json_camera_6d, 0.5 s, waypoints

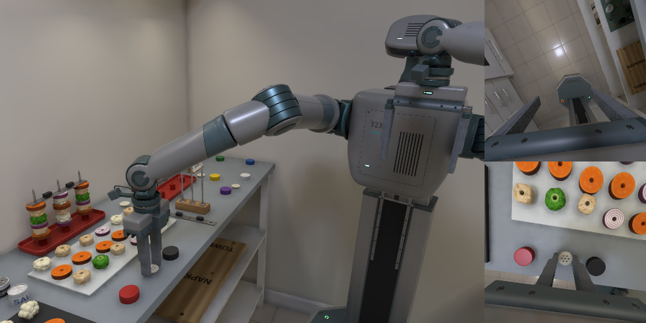R -235 270 872, -2 95 33, 35 -30 89, 35. L 391 -3 756, -2 94 33, -80 -21 56, 128. Base. Camera 563, 2 -95 -32
{"right": {"position": [-0.235, 0.270, 0.872], "rotation": [-0.937, -0.135, 0.321, 0.348, -0.297, 0.889], "gripper": 0.035}, "left": {"position": [0.391, -0.003, 0.756], "rotation": [-0.599, 0.249, -0.761, -0.800, -0.212, 0.561], "gripper": 0.128}, "base": [0.000, 0.000, 0.000]}

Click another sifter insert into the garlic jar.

{"right": {"position": [-0.242, 0.210, 0.901], "rotation": [-0.936, -0.132, 0.325, 0.350, -0.298, 0.888], "gripper": 0.031}, "left": {"position": [0.391, -0.003, 0.756], "rotation": [-0.599, 0.248, -0.761, -0.800, -0.212, 0.561], "gripper": 0.128}, "base": [0.000, 0.000, 0.000]}
